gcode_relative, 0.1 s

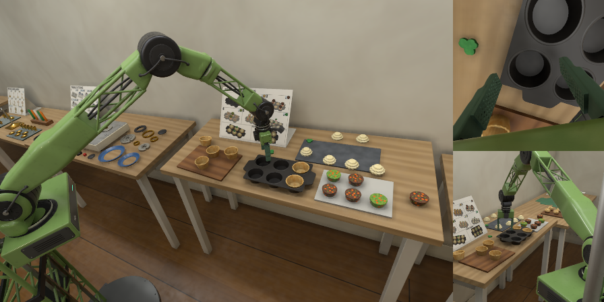R 1008 -135 82, 0 0 -100, -41 -91 0, 84. Base. Camera 463 -936 822, 32 75 -58, 84 -50 -18

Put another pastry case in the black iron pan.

G91 G1 X-10.6 Y21.2 Z2.3
